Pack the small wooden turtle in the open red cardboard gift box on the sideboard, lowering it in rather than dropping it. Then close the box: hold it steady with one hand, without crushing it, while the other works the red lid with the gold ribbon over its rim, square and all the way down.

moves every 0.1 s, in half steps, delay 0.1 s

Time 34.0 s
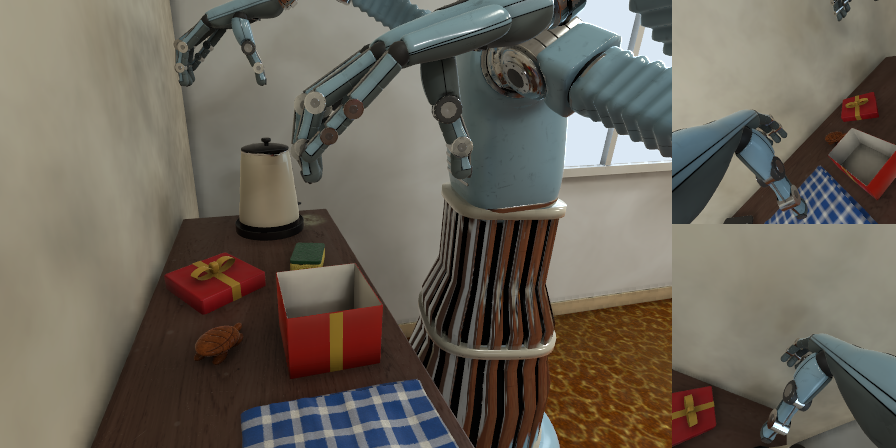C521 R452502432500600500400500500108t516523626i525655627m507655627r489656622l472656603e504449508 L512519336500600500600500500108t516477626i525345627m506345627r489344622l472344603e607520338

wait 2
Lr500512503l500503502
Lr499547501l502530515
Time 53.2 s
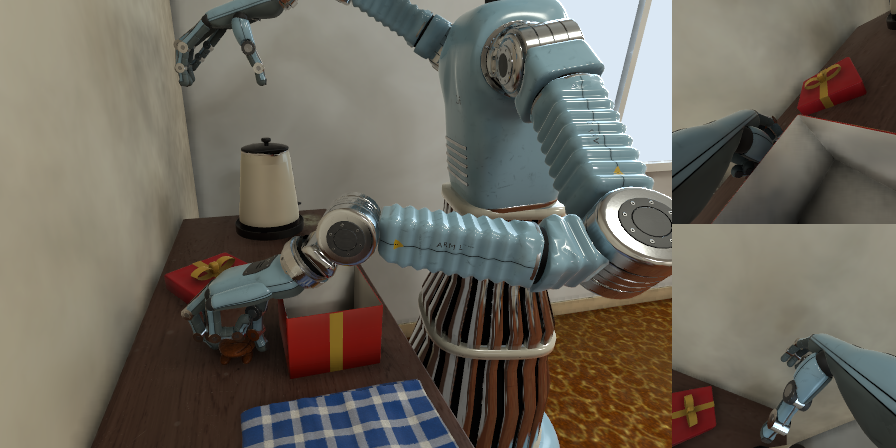C521 R452502432500600500400500500108t516523626i525655627m507655627r489656622l472656603e504449508 L467587363500600500598500481049t516444628i525379627m507380627r491437568l480440560e577543343

Lm500504500r500500496l501500496
Li500505500r500500496
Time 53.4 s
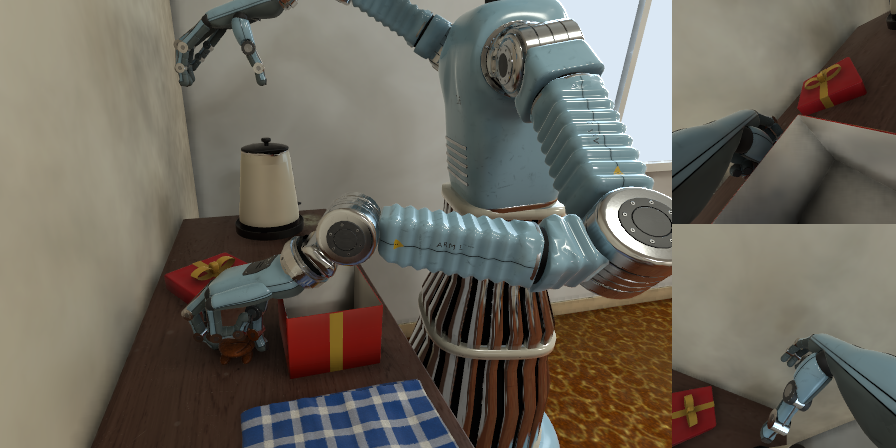C521 R452502432500600500400500500108t516523626i525655627m507655627r489656622l472656603e504449508 L467587363500600500598500481048t516444628i526379627m507380627r491437567l480440558e577543343

Lr500500496l500500497
L500496500m500504499r499500496l500500497
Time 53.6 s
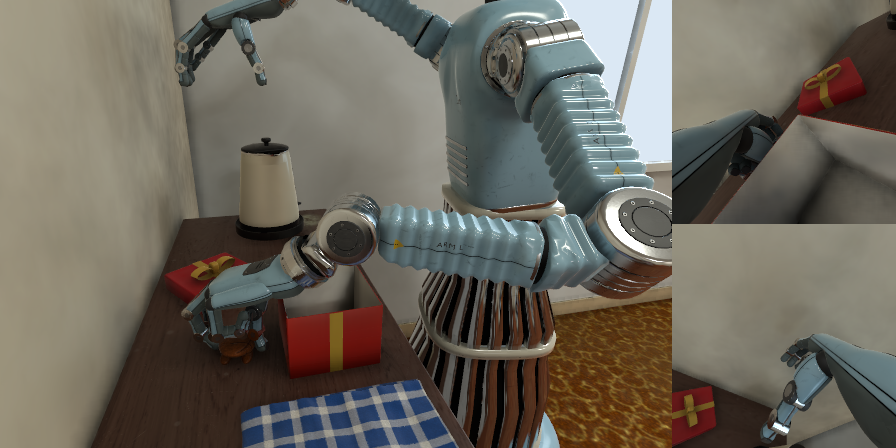C521 R452502432500600500400500500108t516523626i525655627m507655627r489656622l472656603e504449508 L467587363500600500598500481048t516444628i526379627m507380627r491438564l480439556e577543343

L502476502500502500500
L504448501500504502500i499505500r499499497l500499497
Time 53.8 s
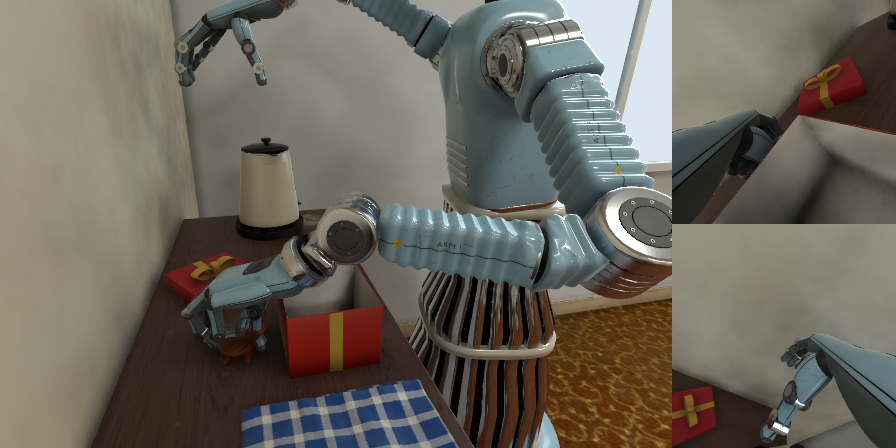C521 R452502432500600500400500500108t516523626i525655627m507655627r489656622l472656603e504449508 L467586363500600500598500481048t516444628i526379627m507380627r491438562l479439554e577542343

L504420501500508500500
L504402501500510500500
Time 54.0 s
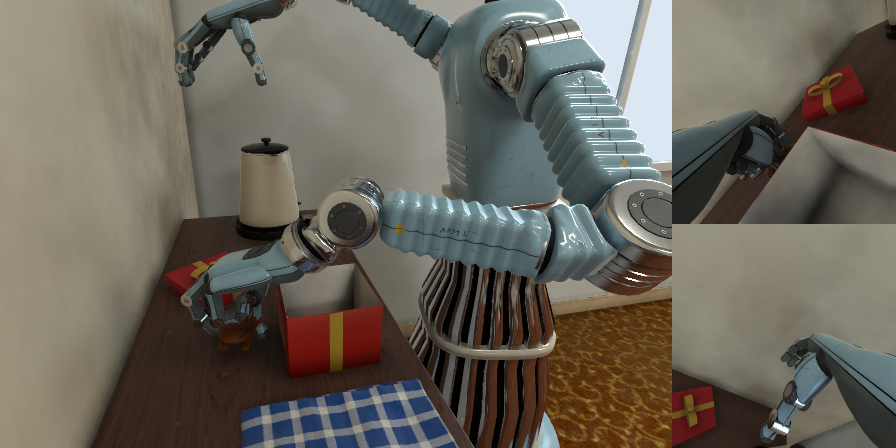C521 R452502432500600500400500500108t516523626i525655627m507655627r489656622l472656603e504449508 L467577363500600500598500478048t516444628i526379627m507380627r490437560l478438552e577537340

L506392501500512500500r500498498l500499498
L514392502500514500500
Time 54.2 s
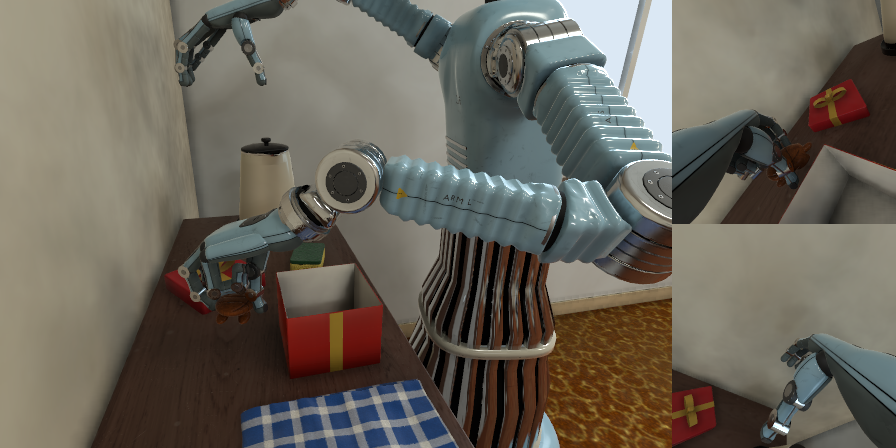C521 R452502432500600500400500500108t516523626i525655627m507655627r489656622l472656603e504449508 L468565363500600500597500474048t516444628i526379627m507380627r490437559l478438552e576531336

L533402505500514500500e511450478
L554424508500514498500e532468487
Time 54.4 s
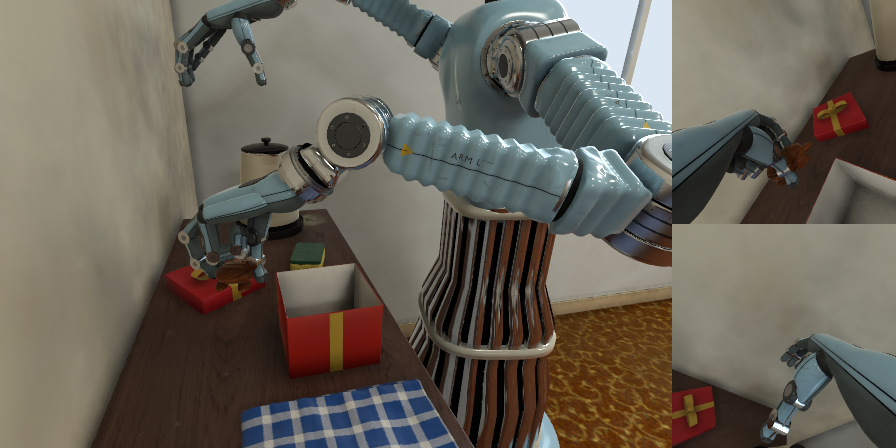C521 R452502432500600500400500500108t516523626i525655627m507655627r489656622l472656603e504449508 L469557363499600500595501470048t516444628i526379627m507380627r490436558l478437551e576528335

L579470512500514498500
L595514513502512500500
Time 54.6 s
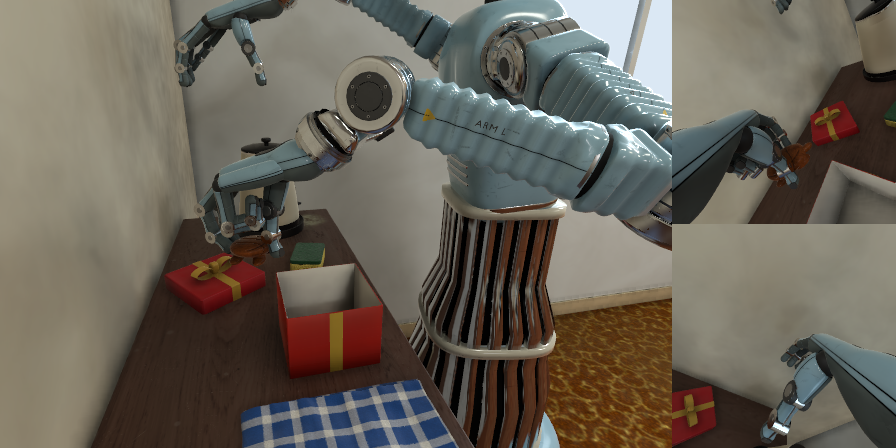C521 R452502433500600500400500500108t516523626i525655627m507655627r489656622l472656603e504449508 L479550365500600499593500464048t516444628i526379627m507380627r490435558l478437551e583524333

L597536513502512500500
L589540510500510498500
